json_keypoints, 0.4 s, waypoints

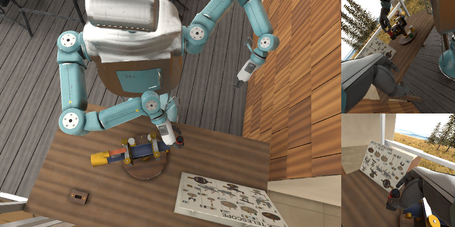R 427 148 248, 3 50 -87, 100 -6 0, 23, tips 14 21 124, 15 73 125, 7 44 64. L 172 459 224, 0 0 -100, -77 64 0, 33, tips 15 -14 124, 15 -80 125, 6 -44 74. Base. Camera 625 70 1122, -34 5 -94, 10 100 2
{"right": {"points": [423.9, 88.1, 352.5, 405.7, 149.0, 248.5, 448.8, 146.5, 248.5], "thumb": [14.5, 20.5, 124.0], "index": [15.2, 72.9, 125.2], "middle": [6.6, 44.4, 64.3]}, "left": {"points": [171.5, 459.6, 343.5, 151.3, 476.5, 223.5, 192.2, 442.4, 223.6], "thumb": [15.2, -13.7, 124.0], "index": [15.5, -80.1, 125.4], "middle": [6.4, -43.8, 74.3]}, "base": [0.0, 0.0, 0.000]}

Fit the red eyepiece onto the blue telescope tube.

{"right": {"points": [424.1, 88.6, 412.7, 403.7, 149.5, 308.7, 451.0, 146.9, 308.6], "thumb": [14.6, 17.7, 124.0], "index": [15.2, 75.7, 125.2], "middle": [6.6, 44.0, 72.9]}, "left": {"points": [171.5, 459.4, 343.4, 151.3, 476.3, 223.4, 192.3, 442.2, 223.5], "thumb": [15.4, -13.7, 124.0], "index": [15.6, -79.9, 125.4], "middle": [6.5, -43.8, 74.4]}}
